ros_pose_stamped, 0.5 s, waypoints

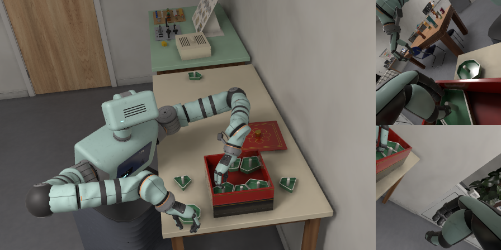R 550 -151 978, 0 0 -100, 89 46 0, 22, tips 13 22 104, 17 56 105, 4 56 105. L 500 114 931, 3 -3 -100, -7 100 -3, 20, tips 13 -23 104, 18 -56 106, 3 -55 106. Base. Camera 1110 -731 1924, -55 61 -57, 78 62 -7
right_pose: {position: {x: 0.5499, y: -0.1515, z: 0.9780}, orientation: {x: 0.522, y: 0.853, z: 0.001, w: 0.001}}
right_gripper: {position: 0.0220}
right_thumb: {thumb_x: 0.0127, thumb_y: 0.0216, thumb_z: 0.1042}
right_index: {index_x: 0.0174, index_y: 0.0562, index_z: 0.1054}
right_middle: {middle_x: 0.0038, middle_y: 0.0564, middle_z: 0.1052}
left_pose: {position: {x: 0.5002, y: 0.1136, z: 0.9314}, orientation: {x: -0.033, y: 0.999, z: -0.017, w: 0.013}}
left_gripper: {position: 0.0198}
left_thumb: {thumb_x: 0.0131, thumb_y: -0.0229, thumb_z: 0.1043}
left_index: {index_x: 0.0179, index_y: -0.0555, index_z: 0.1059}
left_middle: {middle_x: 0.0032, middle_y: -0.0552, middle_z: 0.1056}
base: {forward: 0.0000, left: 0.0000, turn_left: 0.000}

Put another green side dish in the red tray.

right_pose: {position: {x: 0.5498, y: -0.1512, z: 0.9780}, orientation: {x: 0.522, y: 0.853, z: 0.001, w: 0.002}}
right_gripper: {position: 0.0219}
right_thumb: {thumb_x: 0.0129, thumb_y: 0.0216, thumb_z: 0.1042}
left_pose: {position: {x: 0.5468, y: 0.1866, z: 0.9595}, orientation: {x: -0.105, y: 0.994, z: -0.013, w: 0.012}}
left_gripper: {position: 0.0217}
left_thumb: {thumb_x: 0.0132, thumb_y: -0.0222, thumb_z: 0.1051}
left_index: {index_x: 0.0179, index_y: -0.0564, index_z: 0.1058}
left_middle: {middle_x: 0.0032, middle_y: -0.0569, middle_z: 0.1056}
base: {forward: 0.0001, left: -0.0001, turn_left: -0.001}
